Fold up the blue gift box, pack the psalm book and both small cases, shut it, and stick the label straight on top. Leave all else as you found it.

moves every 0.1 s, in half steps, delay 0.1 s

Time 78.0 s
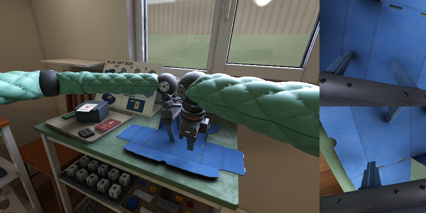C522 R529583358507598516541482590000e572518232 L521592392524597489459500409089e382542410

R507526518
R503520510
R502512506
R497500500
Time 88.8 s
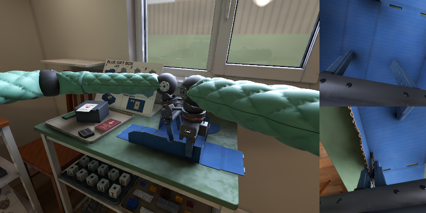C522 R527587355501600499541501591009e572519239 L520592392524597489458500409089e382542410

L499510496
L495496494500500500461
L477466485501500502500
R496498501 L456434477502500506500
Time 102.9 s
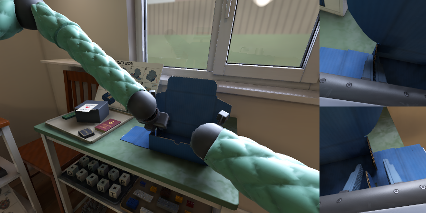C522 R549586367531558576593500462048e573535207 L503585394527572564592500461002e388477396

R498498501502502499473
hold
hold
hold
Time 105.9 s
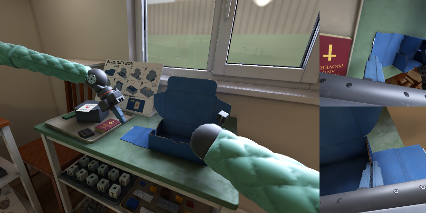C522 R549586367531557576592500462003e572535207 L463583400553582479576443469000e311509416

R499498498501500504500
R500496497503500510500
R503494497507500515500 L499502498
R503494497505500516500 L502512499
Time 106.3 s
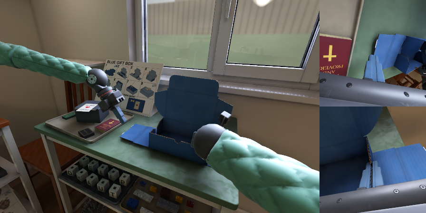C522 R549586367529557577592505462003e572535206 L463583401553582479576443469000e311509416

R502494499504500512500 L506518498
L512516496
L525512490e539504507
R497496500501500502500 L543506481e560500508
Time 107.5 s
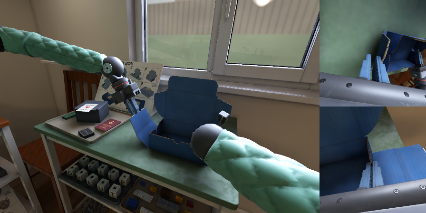C522 R549586367531557576592500462003e572536207 L481572394543589483582454466022e331498415

L558480477513500536521e641442471
L554494477513500536500
L548506480515500534512
L543514481515500534500
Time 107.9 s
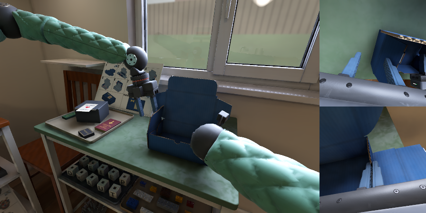C522 R549586367531557576592500462003e572536207 L493569389519598492590479463063e357484409

L537520483513500528500
L532526485508500519500e593504472
L522532490504500512495
L517534492
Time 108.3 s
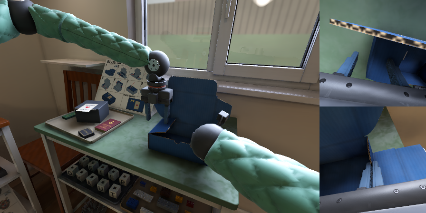C522 R549586367531557576593500462003e572535207 L500574386501600499592499462065e378481402

L511534494501500502476
L506532495
L500530497500500500491
L497528500
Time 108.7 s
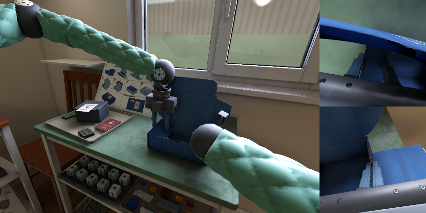C522 R549586367531557576592500462003e573535207 L503580385499600500593501462038e384484401

L497536500
L494540499e515528503
L491536502502500499490
L488522502
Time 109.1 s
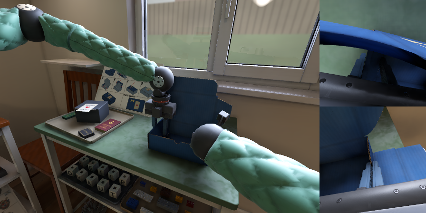C522 R549586367531557576593500462003e572535207 L502587385499600500592501462028e385487402

L488512502499500498490
L487504503500500500489
L491502502
hold
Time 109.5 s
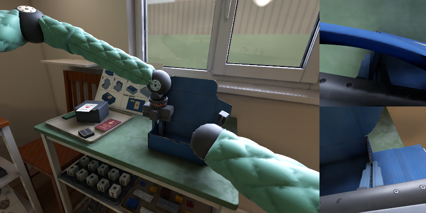C522 R549586367531557576592500462003e572535207 L500589386500600501592500462014e383488403

hold
hold
L496500501500500500493
L496498501500500500493
L497498500500498500495
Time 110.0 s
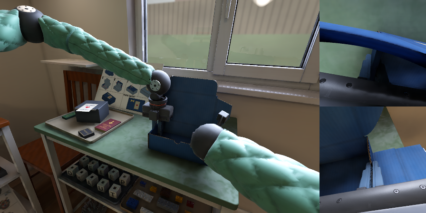C522 R549586367531557576593500462003e572535207 L500589386500600501592500462009e383488403

L497498500500498500495
hold
hold
L497506500
L497516500
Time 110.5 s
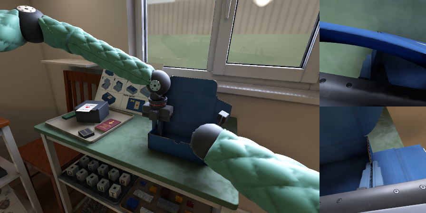C522 R549586367531557576592500462003e572535207 L500589386500600501592500462009e383488403

L497526500
L497534500
L497540500
L497542500
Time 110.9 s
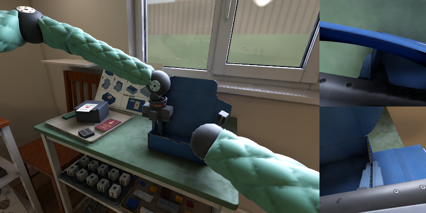C522 R549586367531557576592500462003e573535208 L500590386500600501592500462009e383489403

R500500500 L498500501500500500500
hold
hold
hold
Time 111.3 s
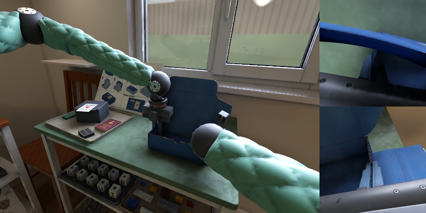C522 R549586367532557576592500462003e572536207 L500590386500600501592500461009e383489403

hold
R497500500500500500519 L497502500
R497494500 L497504500
R496470495 L497506500
R496444488498498501500
R499434483490496510500
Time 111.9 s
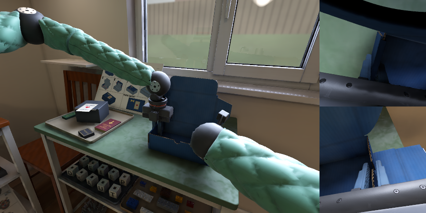C522 R549584367532557576592500462022e572535207 L500590386500600501592500461009e383489403

R508442481483492521500
R528462480478490528500
R548482480478490530500
R558494479478490530500e498482491 Le511516501
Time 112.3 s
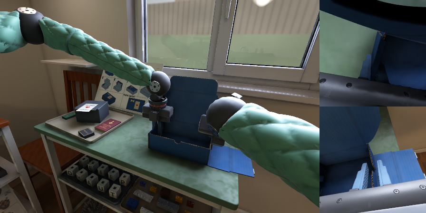C522 R551573363520568571594508466022e572529202 L500590386501600501592500462009e383489403

R561496480477490532478
R559498481475490530500
R556500481477490529500
R558498479478490530500
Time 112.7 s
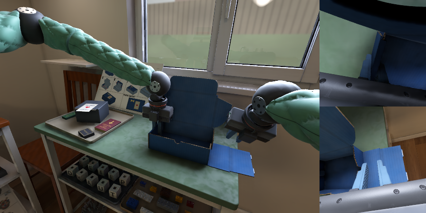C522 R564573358498581559592524470016e572526200 L500590386501600501592500462009e383489403

R557496478478490530500
R557496478477490529500
R555498479477490529500e506500549 Le513516500
R552508482478490530500e505500557
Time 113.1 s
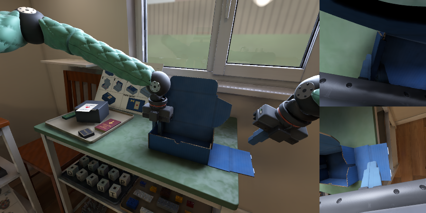C522 R577573354476586545587539472000e572526204 L500590386500600501592500462009e383489403

R538524487478490530500e506512565
R519544492475490530500e505524573
R497552500477490526500e503522574
R491538502487494516500
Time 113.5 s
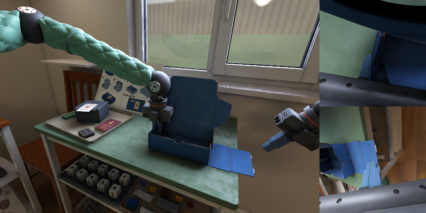C522 R585578351453584528579554470000e573528214 L500590386501600502592500462009e383488403

hold
hold
hold
hold
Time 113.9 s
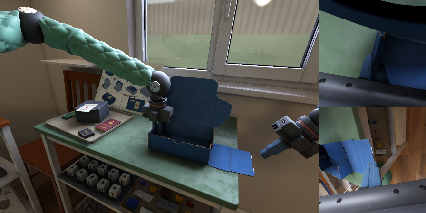C522 R585583351447582522576558469000e573529218 L500590386501600502592500462009e383489403

hold
R498498501
R497498503
R497498503498500501500
hold
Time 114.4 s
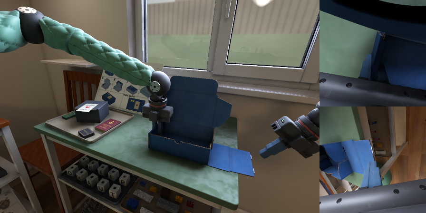C522 R585583352447582522576558469000e573529219 L500590386501600502592500462009e383489403

hold
hold
L497502500495500494500
L497500500492500486500
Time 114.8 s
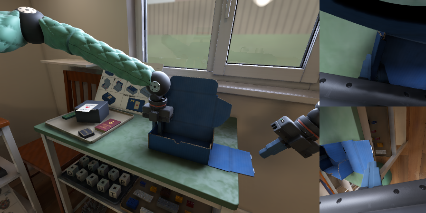C522 R585584352446581522575558469000e573530219 L500590386501600501592500462009e383489403

R497502500 L494498499492500483500
R496510498 L494498499493500485500
R490514500 L496498498495500491500
R481512505
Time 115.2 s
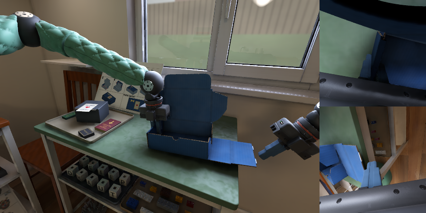C522 R584586352446581522575558469000e573530219 L500590386512599497592488462009e376491407

R463506514
R451500519
R466488512 L499500498501500507500
R491472502500502497510 L499500498503500513500
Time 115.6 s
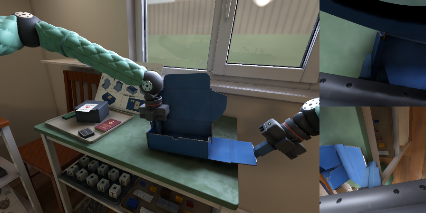C522 R578587355447582522575558469000e573531220 L500590387511599497592489462009e375492407

R481448505499502496509e500482516 L503502495504500515500e552500482
R462426513497500493522e499468521 L500504497506500513500
R445422521493498482500 L499502498503500510500
R440440525489500473530
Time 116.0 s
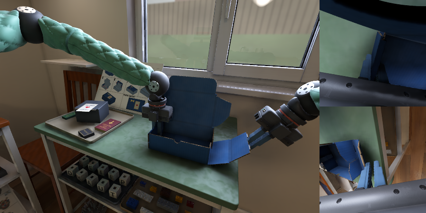C522 R573576356450584521578554467009e573527220 L500590386501600501592499462009e381488404

R436456526487500467500
R436472526485500466516
R441488522485500466500
R443498522487500464512e492468563
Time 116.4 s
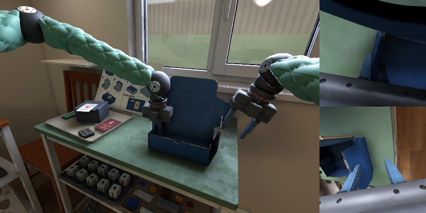C522 R560568362471595512588531463054e573519227 L500590386500600502592500462009e383488403

R451510519487500467500
R456516515488500469500
R462524513490498475500
R466528512492498483494
